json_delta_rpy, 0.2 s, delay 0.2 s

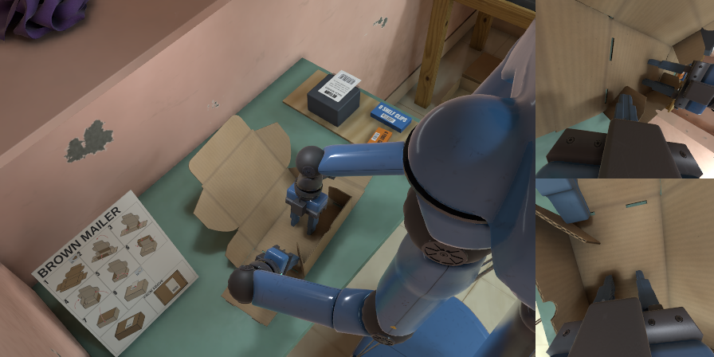R 452 24 18, -1 24 -97, 100 3 0, 40. L 410 133 44, 2 -71 -70, 2 -70 71, 0. Base. Camera 23 555 1195, 41 -41 -81, -80 -60 -10

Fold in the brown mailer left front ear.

{"right": {"grip": 0.43}, "left": {"position": {"x": -14.0, "y": -11.1, "z": -4.9}}}
